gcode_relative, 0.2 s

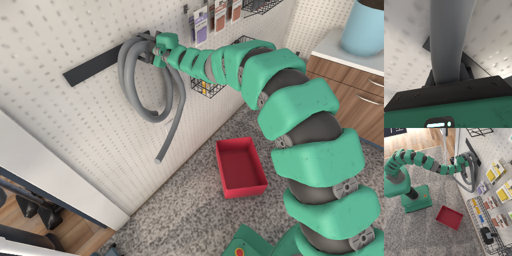R 859 -236 1100, 98 14 10, 0 59 -81, 34. Camera 230 135 1444, 46 -42 -78, -74 -67 -7

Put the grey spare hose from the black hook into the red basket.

G91 G1 X-4.2 Y-8.6 Z30.5 A-0.1 B-0.2 C-0.2 S24.2
